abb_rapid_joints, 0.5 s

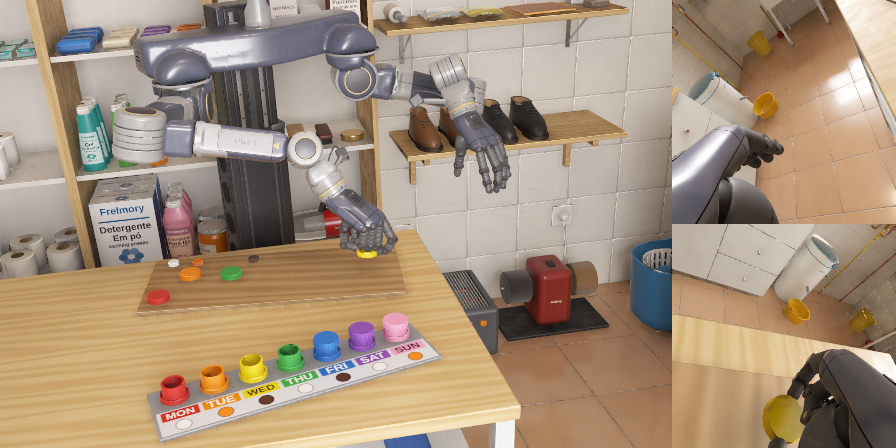R joints 29 96 -101 96 70 -48 43, 518 -18 43, 0 0 -100, 82 58 0, 22, tips 16 21 107, 17 72 107, 6 43 66, -10 40 59, -21 40 53. L joints 71 75 -70 116 61 -85 37, 463 280 113, 0 0 -100, -100 1 0, 96, tips 15 12 123, 21 -106 124, 4 -106 125, -13 -107 122, -28 -104 102. Torso joints 541. Base. Camera 1666 -649 691, -82 41 -40, 47 88 -7
T_ROB_R: MoveAbsJ [29.1,95.6,-101.4,96.2,69.7,-48.1,42.5], vmax, fine, tool0;
T_ROB_R: g_MoveTo 22.3;
T_ROB_R: Set_thumb [16.3,20.5,106.6];
T_ROB_R: Set_index [16.9,72.3,107.5];
T_ROB_R: Set_middle [6.1,43.4,66.3];
T_ROB_R: Set_ring [-9.7,40.2,58.8];
T_ROB_R: Set_little [-21.2,40.0,53.5];
T_ROB_L: MoveAbsJ [71.2,74.8,-70.1,116.3,61.0,-85.1,36.8], vmax, fine, tool0;
T_ROB_L: g_MoveTo 96.0;
T_ROB_L: Set_thumb [15.1,12.0,123.1];
T_ROB_L: Set_index [21.1,-105.7,124.2];
T_ROB_L: Set_middle [4.0,-106.2,125.3];
T_ROB_L: Set_ring [-12.5,-106.9,121.5];
T_ROB_L: Set_little [-28.1,-104.4,102.2];
Set_torso [541.4];
Set_base [0.0,0.0,0.0];

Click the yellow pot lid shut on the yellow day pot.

T_ROB_R: MoveAbsJ [39.5,95.0,-100.5,87.9,79.6,-45.3,26.4], vmax, fine, tool0;
T_ROB_R: g_MoveTo 7.4;
T_ROB_R: Set_thumb [16.8,26.7,105.3];
T_ROB_R: Set_index [17.8,65.8,105.6];
T_ROB_R: Set_middle [6.1,44.5,62.8];
T_ROB_R: Set_ring [-9.7,41.9,56.5];
T_ROB_R: Set_little [-21.3,41.2,51.9];
T_ROB_L: MoveAbsJ [71.2,74.7,-70.3,116.3,60.8,-85.0,36.8], vmax, fine, tool0;
